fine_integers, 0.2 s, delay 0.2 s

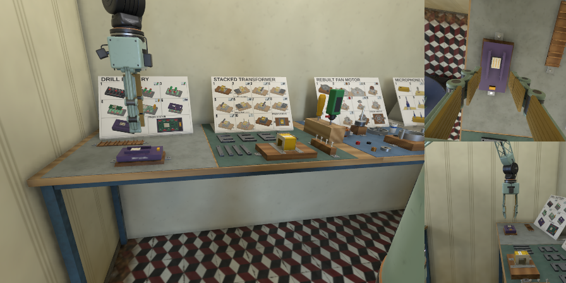R 605 512 135, 1 1 -100, 100 -1 1, 59. Base. Camera -56 375 294, 93 -16 -33, -16 -99 1
60497,51161,13464,-22308,-22092,-202,5906,0,0,0

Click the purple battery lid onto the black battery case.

60516,51137,15607,-22302,-22084,-61,5906,2,1,0
